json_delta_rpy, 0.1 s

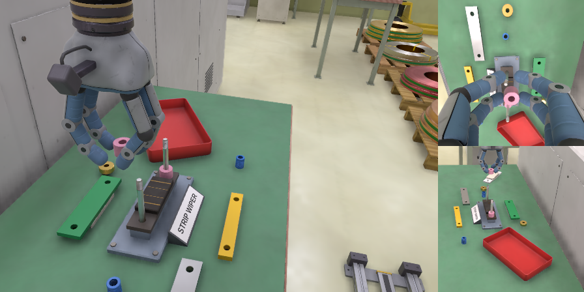R 758 -151 187, 1 0 -100, 100 0 1, 11, tips 19 -14 145, 18 13 145, -18 18 147, -18 -18 146. Base. Camera 578 184 433, 12 -83 -54, -98 -19 6

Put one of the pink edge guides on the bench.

{"arm": {"position": {"x": 17.2, "y": 13.8, "z": -2.8}, "grip": 0.00, "thumb": {"thumb_x": 0.0, "thumb_y": 2.2, "thumb_z": -1.0}, "index": {"index_x": 0.0, "index_y": -4.2, "index_z": -1.7}, "middle": {"middle_x": 0.0, "middle_y": -3.9, "middle_z": -1.8}, "ring": {"ring_x": 0.0, "ring_y": 3.4, "ring_z": -2.0}}}
